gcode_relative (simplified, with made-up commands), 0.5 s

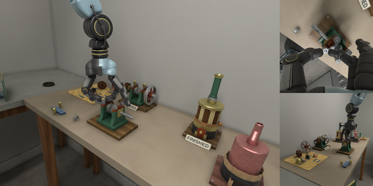R 563 -111 978, 5 -7 -100, 53 -85 8, 12, tips 0 -21 158, 30 95 176, 0 15 161, -30 96 176. Base. Camera 68 -464 1253, 87 35 -36, 40 -91 9

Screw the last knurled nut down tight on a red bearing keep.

G91 G1 X-2.2 Y-0.1 Z0.0 A3.6 B1.7 C-56.1 S0.0
